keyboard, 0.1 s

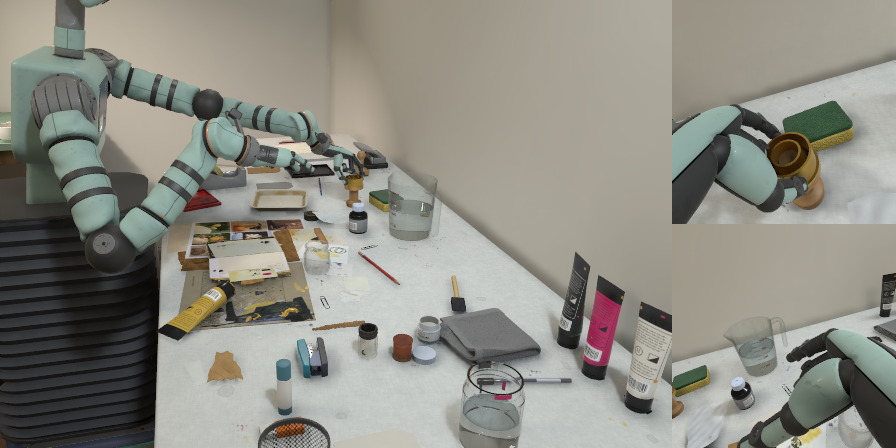R -97 371 1249, 28 58 77, 94 0 -34, 59, tips 13 -9 104, 13 89 104, 6 36 62. L 43 500 1559, 28 91 -32, -80 4 -60, 22, tips 12 -22 103, 15 -75 102, 5 -38 53. Base. Camera 575, 0 37 93, 100 0 0

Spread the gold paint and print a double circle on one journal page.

R> x1 L> f2 s1 x15 thumb 4 -4 -3 index 1 -2 2
